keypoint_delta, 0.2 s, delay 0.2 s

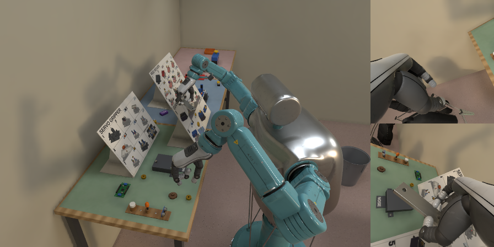R -16 692 1203, -1 100 0, -83 -1 -55, 11, tips 18 28 107, 18 65 108, 6 44 63. L -8 573 559, 0 100 0, 99 0 17, 14, tips 15 -26 124, 15 -68 126, 7 -43 74. Base. Camera 996, -1 56 83, 100 2 0

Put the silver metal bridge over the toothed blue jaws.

R522460544491499497515500503t501511495i502488495m500500500 L500500500504500501495500499t500500500i500500500m500500500 B500500500
